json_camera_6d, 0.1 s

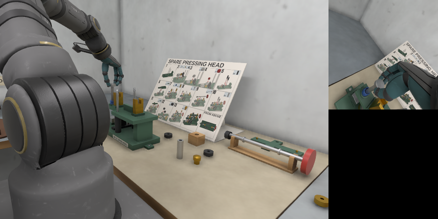R -195 -98 828, -4 95 30, 57 -22 79, 20, tips 14 23 104, 18 56 106, 4 55 104. Base. Camera 1117, 3 -97 -25
{"arm": {"position": [-0.195, -0.098, 0.828], "rotation": [-0.821, -0.202, 0.535, 0.570, -0.223, 0.791], "gripper": 0.020, "thumb": [0.014, 0.023, 0.104], "index": [0.018, 0.056, 0.106], "middle": [0.004, 0.055, 0.104]}, "base": [0.000, 0.000, 0.000]}

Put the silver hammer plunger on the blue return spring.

{"arm": {"position": [-0.195, -0.095, 0.829], "rotation": [-0.820, -0.202, 0.535, 0.570, -0.223, 0.791], "gripper": 0.005, "thumb": [0.014, 0.032, 0.101], "index": [0.017, 0.049, 0.104], "middle": [0.004, 0.052, 0.103]}, "base": [0.000, 0.000, 0.000]}
